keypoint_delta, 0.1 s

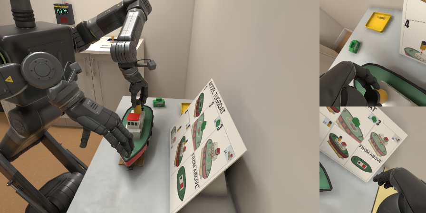R -124 339 391, 0 100 0, 100 0 -6, 96, tips 15 -12 123, 21 106 124, 4 106 125, -13 107 122, -28 104 102. L -75 388 702, -12 97 -23, -46 -26 -85, 24, tips 14 -26 124, 25 -64 125, 6 -67 125, -10 -43 56, -22 -42 51. Base. Camera 552, 2 49 87, 100 -3 0

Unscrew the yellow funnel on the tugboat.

R500500500t500500500r500500500l500500500 L500499500506504514493496488t501488497i498505498m500506498r500500500l500500500 B500500500
